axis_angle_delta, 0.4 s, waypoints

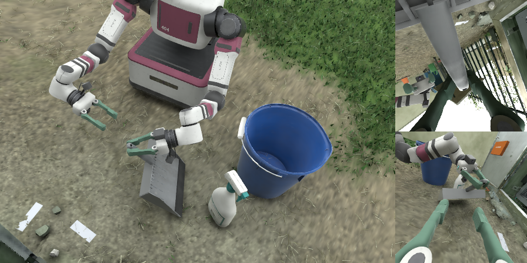R 547 -64 236, 10 97 -21, 99 -9 6, 52. L 623 79 258, 55 -80 -23, 83 52 18, 21. Camera 1105 391 1154, -58 -12 -80, -38 91 13

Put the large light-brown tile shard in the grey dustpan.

right position: 3.1 8.5 1.7; rotation: 0.95 0.28 -0.17 12.2
left position: -1.4 0.3 4.3; rotation: -0.96 -0.25 -0.12 15.8; gripper: 0.0
